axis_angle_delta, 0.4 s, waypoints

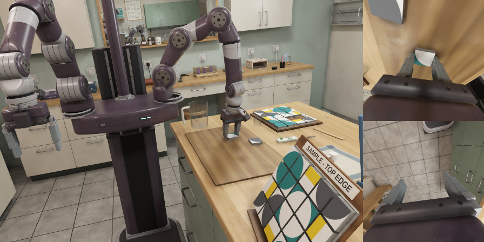R 424 -243 232, 0 0 -100, 0 100 0, 94. L 135 443 29, -21 -1 -98, 4 -100 1, 45. Base. Camera 1134 23 515, -92 18 -35, 23 97 -9

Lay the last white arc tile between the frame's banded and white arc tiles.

right position: 0.0 0.0 0.0
left position: -0.1 1.1 1.9; rotation: 0.75 -0.63 -0.20 0.1; gripper: 3.8
base: 0.0 0.0 0.0
